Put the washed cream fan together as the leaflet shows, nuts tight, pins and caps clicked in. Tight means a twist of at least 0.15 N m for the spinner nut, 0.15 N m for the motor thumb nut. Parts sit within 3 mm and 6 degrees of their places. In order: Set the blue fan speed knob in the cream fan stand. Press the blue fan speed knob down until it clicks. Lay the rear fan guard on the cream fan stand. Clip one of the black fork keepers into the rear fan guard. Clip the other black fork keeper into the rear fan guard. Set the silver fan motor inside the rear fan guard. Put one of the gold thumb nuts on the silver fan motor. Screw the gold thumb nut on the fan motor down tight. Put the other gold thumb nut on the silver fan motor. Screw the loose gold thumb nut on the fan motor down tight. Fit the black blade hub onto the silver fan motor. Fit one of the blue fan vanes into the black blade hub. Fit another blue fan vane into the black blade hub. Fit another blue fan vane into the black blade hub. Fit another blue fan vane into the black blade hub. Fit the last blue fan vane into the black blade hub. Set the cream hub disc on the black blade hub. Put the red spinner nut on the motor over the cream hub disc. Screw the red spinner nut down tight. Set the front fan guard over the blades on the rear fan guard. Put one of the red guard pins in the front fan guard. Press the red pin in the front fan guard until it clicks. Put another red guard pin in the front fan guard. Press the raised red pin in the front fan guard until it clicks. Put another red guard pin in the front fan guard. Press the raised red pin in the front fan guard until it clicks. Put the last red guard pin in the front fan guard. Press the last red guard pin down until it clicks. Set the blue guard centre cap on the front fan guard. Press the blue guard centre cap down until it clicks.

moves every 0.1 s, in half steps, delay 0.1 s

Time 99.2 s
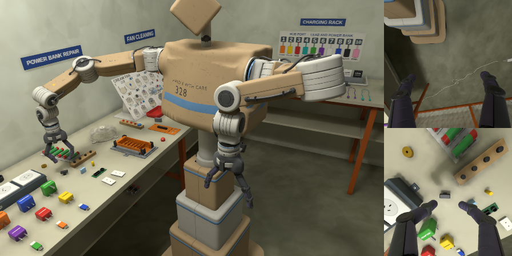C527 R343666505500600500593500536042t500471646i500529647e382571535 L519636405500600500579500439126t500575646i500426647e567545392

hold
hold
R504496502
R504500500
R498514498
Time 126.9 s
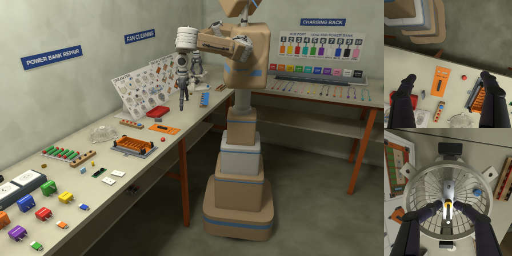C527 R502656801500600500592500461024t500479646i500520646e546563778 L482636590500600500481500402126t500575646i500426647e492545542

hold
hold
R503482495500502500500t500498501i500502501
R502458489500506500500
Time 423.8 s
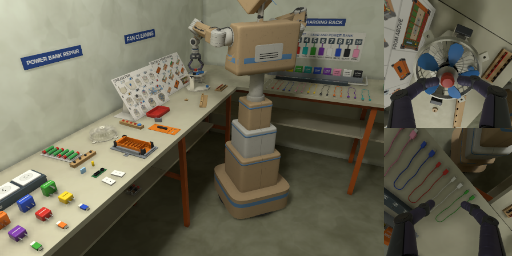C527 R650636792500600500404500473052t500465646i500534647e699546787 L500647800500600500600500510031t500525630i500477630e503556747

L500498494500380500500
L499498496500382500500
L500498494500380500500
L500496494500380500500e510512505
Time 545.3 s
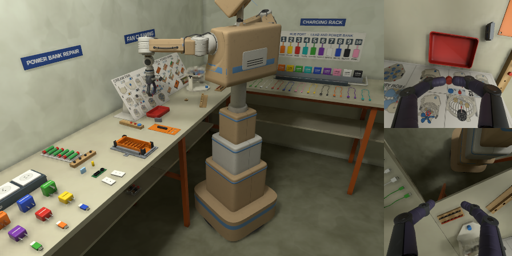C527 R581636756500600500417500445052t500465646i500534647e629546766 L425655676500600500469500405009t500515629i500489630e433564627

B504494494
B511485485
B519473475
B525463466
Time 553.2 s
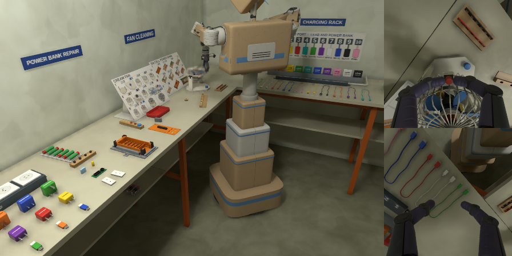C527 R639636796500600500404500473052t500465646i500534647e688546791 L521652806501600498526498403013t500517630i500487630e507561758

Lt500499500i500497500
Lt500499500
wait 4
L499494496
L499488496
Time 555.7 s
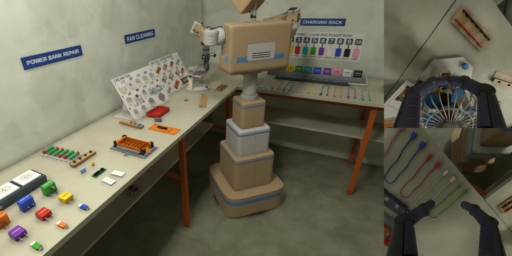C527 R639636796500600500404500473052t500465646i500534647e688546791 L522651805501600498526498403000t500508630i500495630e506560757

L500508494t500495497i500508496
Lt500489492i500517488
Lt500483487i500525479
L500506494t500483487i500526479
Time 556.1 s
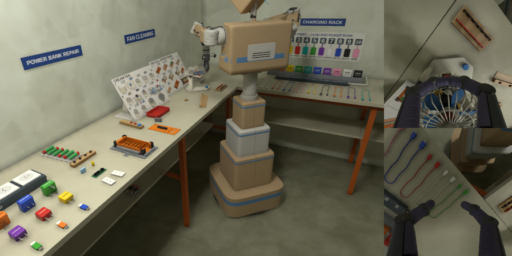C527 R639636796500600500404500473052t500465646i500534647e688546791 L522652805500600499526499403000t500507628i500496629e506561757

L500506494t500483488i500525480
L499506493t500484489
hold
hold
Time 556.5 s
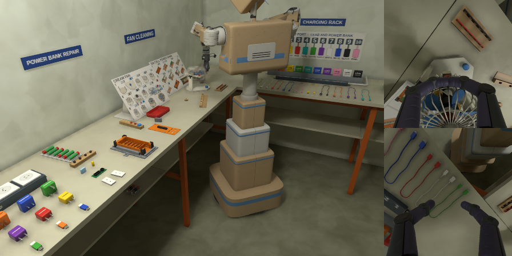C527 R639636796500600500404500473052t500465646i500534647e687546791 L522652805500600499526499403000t500506628i500496628e506561757

hold
L499508493
Lt500486490i500523483
L499510493t500485489i500525481
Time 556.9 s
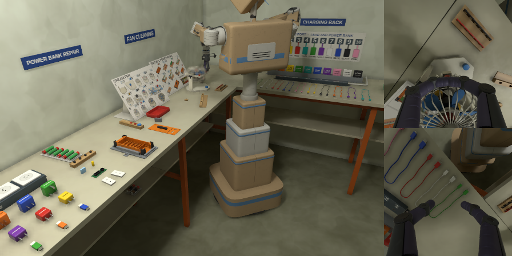C527 R639636796500600500404500473052t500465646i500534647e687546791 L522652805500600499526499403000t500506628i500496628e506561757

Lt500484489i500525480
hold
hold
hold
L499496496
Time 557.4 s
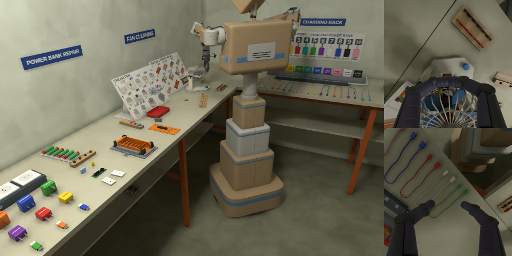C527 R639636796500600500404500473052t500465646i500534647e687546791 L522652805500600499526499403000t500506628i500496628e506561757

L499494493
L499488493
L499480493t500484488
L496460493
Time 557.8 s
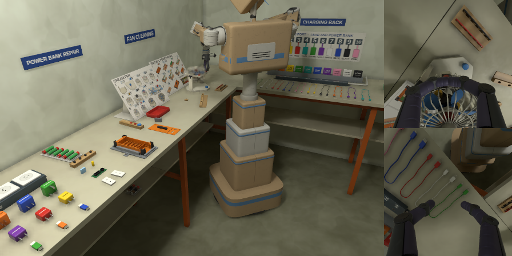C527 R639636796500600500404500472052t500465646i500534647e687546791 L522651805500600498526498403000t500506628i500496629e506561757

L489442488500504500500
L463432472500514500500t500491493i500517487
L435432453500522500500t500504499i500498497e438438465
L414444438500528500500t500515502i500484501e421440450
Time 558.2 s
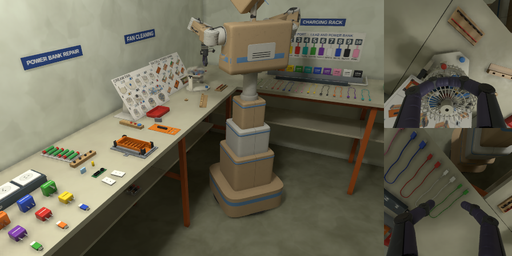C527 R639636796500600500404500472052t500465646i500534647e688546791 L519641803500600499522499402000t500506628i500496629e501554755

L404458431497532500500t500516503i500482502e420456443
L400482429497536500500t500511502e423476440
L401502431499536499500e428490439
L401512431499536499500i500498501e429506437
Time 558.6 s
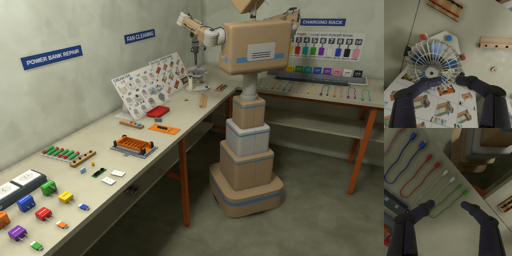C527 R639636796500600500404500473052t500465646i500534647e688546791 L500633790500600499500499400023t500521631i500481630e483544743

L401516431500534500500
L404520431499534501500
L412520437499532501500t500499500
L437526455499522501500i500501500
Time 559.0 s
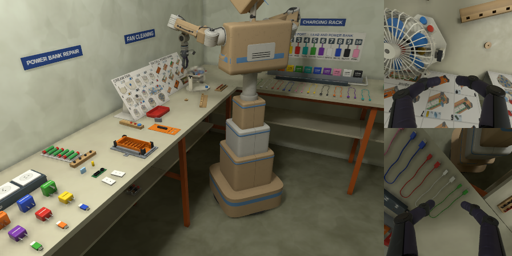C527 R639636796500600500404500473052t500465646i500534647e688546791 L477637775500600499471499404026t500522630i500479631e468545728

L463528472500512500500
L485518487500506500500
hold
L503498497500500503500
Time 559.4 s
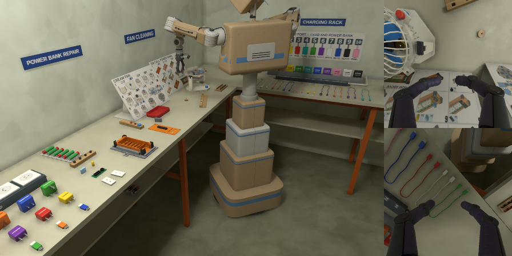C527 R639636796500600500404500473052t500465646i500534647e688546791 L470642770501600499463499407024t500521630i500480631e463548722

hold
hold
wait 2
L503498500
L504498502
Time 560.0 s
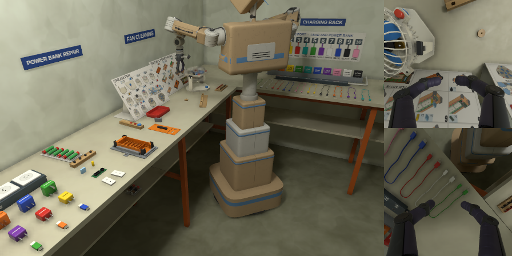C527 R639636796500600500404500472052t500465646i500534647e687546791 L470642770500600498463498407024t500521630i500480631e463548722

hold
L503496497
hold
hold
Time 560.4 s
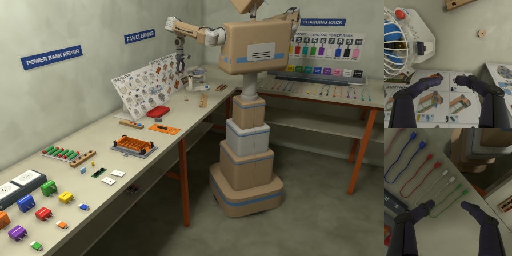C527 R639636796500600500404500473052t500465646i500534647e687546791 L470642770500600498463498407024t500521630i500480631e464548722

B500502503
B498507513
B495515528
B493524543
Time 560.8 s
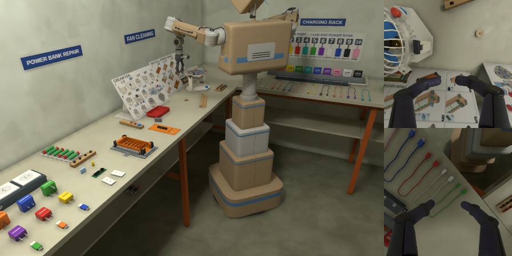C527 R636637797500600500405500470052t500465646i500534647e685546792 L468642767499600498466498406024t500521630i500480631e462548720

B491532557
B488537566
B487540572
B487540573
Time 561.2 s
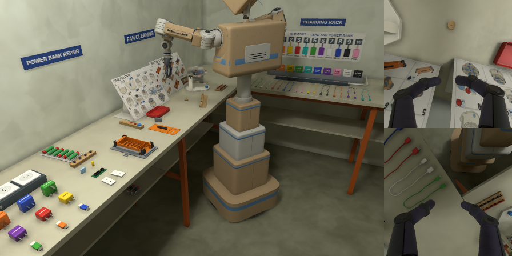C527 R607636793500600500411500454052t500465646i500534647e659545798 L446642735500600498482498402024t500521630i500480631e450548691

B487539572
B488537567
B491530555
B493524542
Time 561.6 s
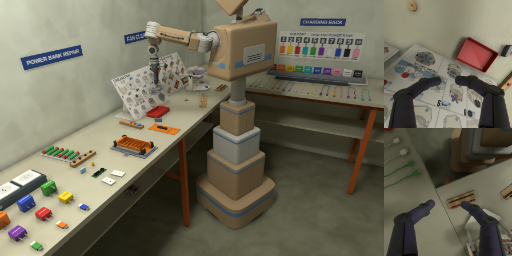C527 R575636784500600500422501438052t500465646i500534647e626546799 L429642696501600499502499400024t500521630i500480631e442548653

B495516528
hold
hold
hold
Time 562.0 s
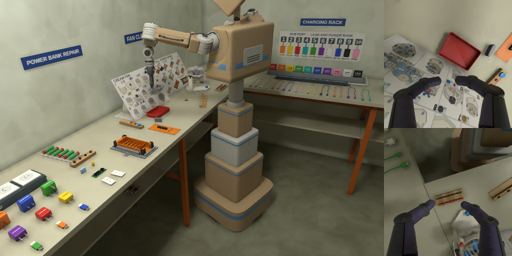C527 R565636780500600500426501433052t500465646i500534647e611546797 L425642681501600499508499400024t500521630i500480631e441548636

hold
hold
hold
hold
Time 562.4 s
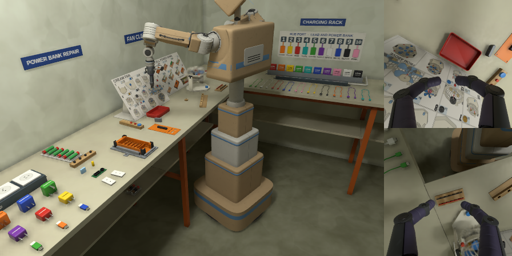C527 R565636780500600500426500433052t500465646i500534647e611546797 L426642682501600499508498400024t500521630i500480631e441548636

hold
L501498496
L490508474500508500500
L475520449500516500500e494526464
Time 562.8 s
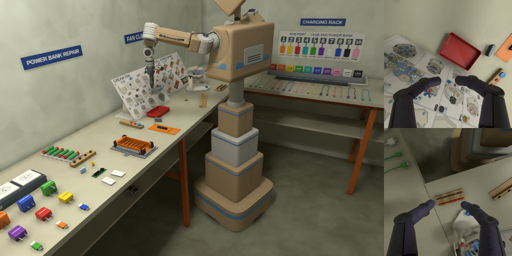C527 R566636780500600500426500433052t500465646i500534647e611546797 L425642682500600499508499400024t500521630i500480631e441548636

L460534420500526500500e493536442
L448542401501532502500e497540432
L446544393501534502500e501542433
L445546391500534500500e503544441
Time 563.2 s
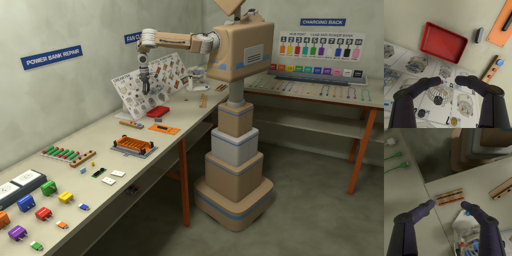C527 R565636780500600500426500433052t500465646i500534647e611546797 L417648668500600499491499400024t500521630i500480631e440555625

L446546393500534500500e505540453
L444546393501536502500e506540465
L446544395501536502500e506538477
L450540400501532502500e502534491
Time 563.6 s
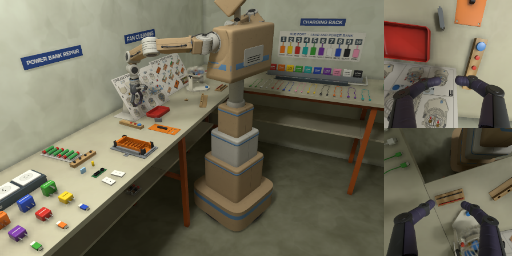C527 R565636780500600500426500433052t500465646i500534647e611546797 L404660643501600500464500407024t500521630i500480631e441564614

L459534416499528502500
L470524440499520502500
L485510471501512502500
hold
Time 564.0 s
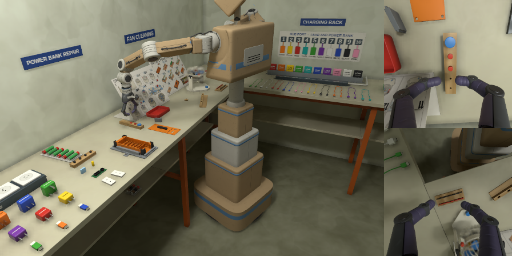C527 R565636780500600500426500433052t500465646i500534647e611546797 L395667627501600500449500414024t500521630i500480631e441569613

L502496499
hold
hold
L504514501
L504534501499498502500
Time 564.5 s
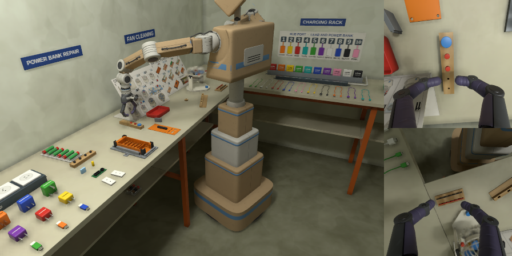C527 R565636780500600500426500433052t500465646i500534647e611546797 L395667626501600500447500415024t500521630i500480631e441570613

L502546501
L502546501
L504540501
L504530499
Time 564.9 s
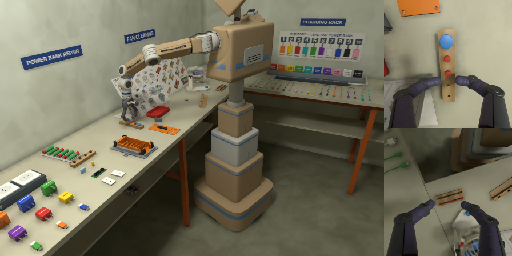C527 R565636780500600500426500433052t500465646i500534647e611546797 L395675626500600500448500414024t500521630i500480631e441575617

L504514499
hold
hold
L502496501
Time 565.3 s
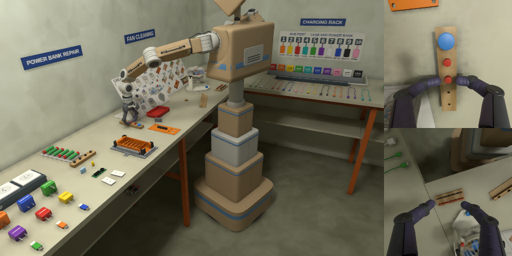C527 R565636780500600500426500433052t500465646i500534647e611546797 L395681626500600500448500414024t500521630i500480631e441578618

hold
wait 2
L504496499
L504498499
hold
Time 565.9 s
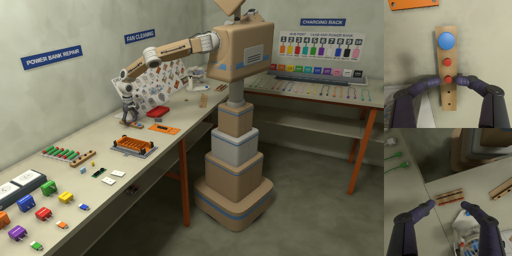C527 R565636780500600500426500433052t500465646i500534647e611546797 L395681626500600500448499414024t500521630i500480631e441579618

L504498501t500495500i500505500
hold
Li500505500
Lt500497500i500505500
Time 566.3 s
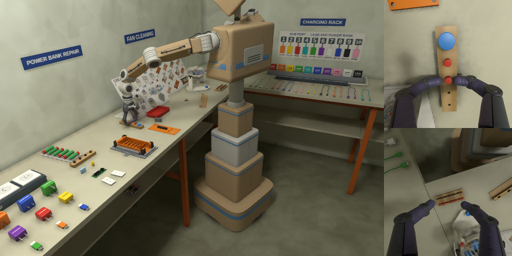C527 R565636780500600500426500433052t500465646i500534647e611546797 L395682626500600500448499414020t500519630i500482631e441579618

Li500505500
Lt500497500i500505500
L502498499t500501499i500501499
Lt500499499i500503498
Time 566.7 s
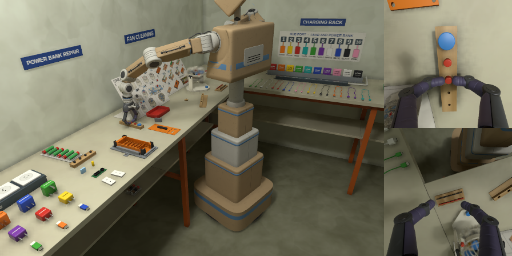C527 R565636780500600500426500433052t500465646i500534647e611546797 L395681626500600500448499414011t500515630i500487631e441579618

Lt500498498i500505497
L504498501
L504498501t500496499i500506498
L504500499t500498499i500503499
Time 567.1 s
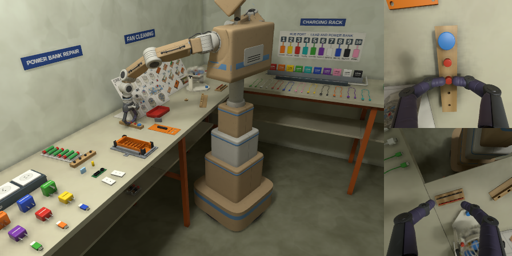C527 R565636780500600500426500433052t500465646i500534647e611546797 L395682626500600500448499414010t500515629i500488630e441579619

Lt500498500i500502500
Lt500499500
Lt500498499i500503499
hold
Lt500497499i500504499
L504498499i500505498
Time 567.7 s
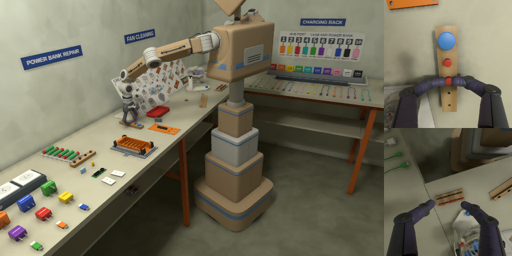C527 R565636780500600500426500433052t500465646i500534647e611546797 L395682626500600500448499414010t500515629i500488630e441579619

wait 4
L504500501
hold
hold
L504498499
hold
hold
L504482499
L504468501
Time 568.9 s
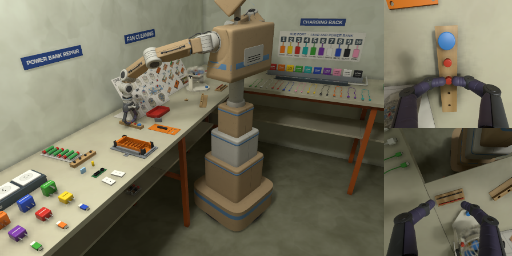C527 R565636780500600500426500433052t500465646i500534647e611546797 L395682626500600500448499414009t500515629i500488629e441579619

L504460501i500504499
L506462500t500498499i500502499
L504472499i500502500
hold
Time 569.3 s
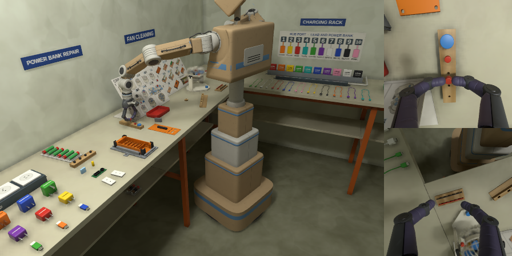C527 R565636780500600500426500433052t500465646i500534647e611546797 L395675626499600500448499414010t500515629i500488630e441575615

Li500503499
L504498501
hold
hold
hold
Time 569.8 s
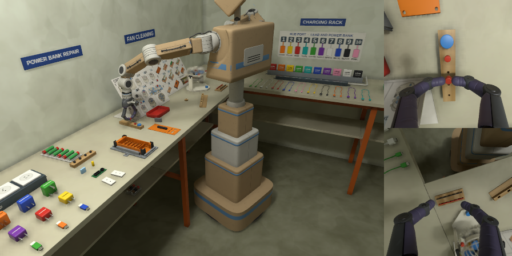C527 R565636780500600500426500433052t500465646i500534647e611546797 L395674626500600500448499414010t500515629i500488631e441574615

L506494500
hold
hold
hold
L518488526500516500500
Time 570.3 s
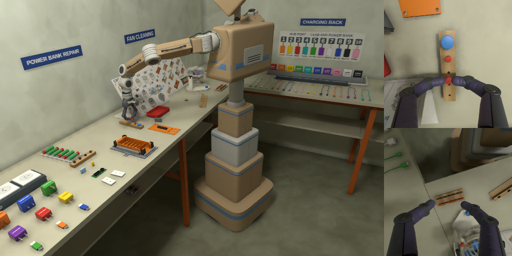C527 R565636780500600500426500433052t500465646i500534647e611546797 L395674626500600500448499414010t500515629i500488631e441574615

L535480554500532500500
L551470583500548500500
L564464598500558500500
L570460611500564500500
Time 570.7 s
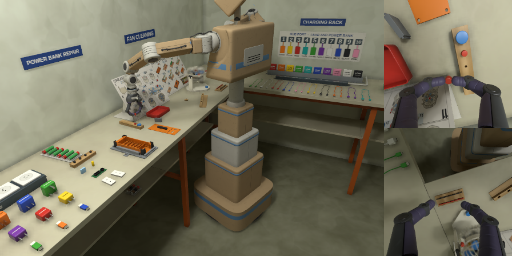C527 R565636780500600500426500433052t500465646i500534647e611546797 L401671636499600500432499426010t500515629i500488631e441571613

L570460613500566500500t500499500i500504498e489474541
L570462613499566498500t500498499i500505497e486474558
L567462608499564498500i500506497e488474566
L567462609501564498500t500498499i500504497
